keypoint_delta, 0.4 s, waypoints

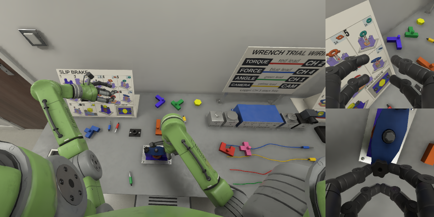R 34 661 193, 0 100 0, -27 0 96, 20, tips 17 -17 146, 18 19 146, -18 5 145, -18 -4 145. L -264 524 443, 56 64 53, 68 0 -73, 33, tips 19 24 146, 18 -24 147, -18 -24 147, -18 24 147. Base. Head 2 57. Camera 762, 0 84 55, 100 0 0

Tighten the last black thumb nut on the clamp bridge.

R500499496490501513512501486t501528484i500460476m500464473r500536472 L500500500503500497497500503t500501500i500500500m500500500r500499500 B500500500
